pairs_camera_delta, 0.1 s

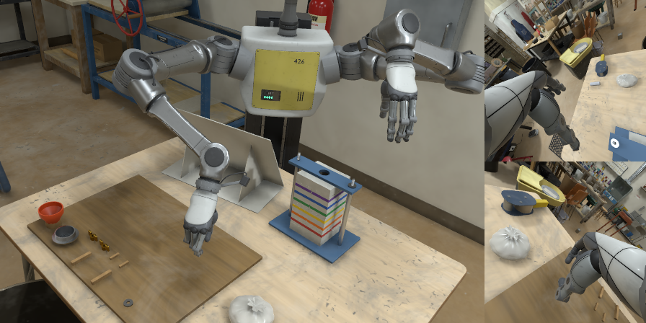R -100 221 1179, -6 84 53, -31 49 -81, 21, tips 15 23 122, 17 74 123, 7 47 80, -11 43 71. L 354 -91 1117, -6 85 53, -2 -53 85, 104, tips 9 10 133, 25 -112 135, 6 -113 135, -11 -113 131. Base. Camera 953, 6 -85 -52

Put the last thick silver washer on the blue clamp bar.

R: position x=-56 y=+27 z=-12 rotation rx=-0.3 ry=-1.2 rz=-1.0 grip=-1 thumb thumb_x=+0 thumb_y=+1 thumb_z=+0 index index_x=+0 index_y=+3 index_z=+0 middle middle_x=+0 middle_y=+0 middle_z=+1 ring ring_x=+0 ring_y=+0 ring_z=-1 | L: position x=+0 y=+0 z=+0 rotation rx=+0.0 ry=+0.0 rz=+0.1 | base forward=+0 left=+0 turn_left=+0.0
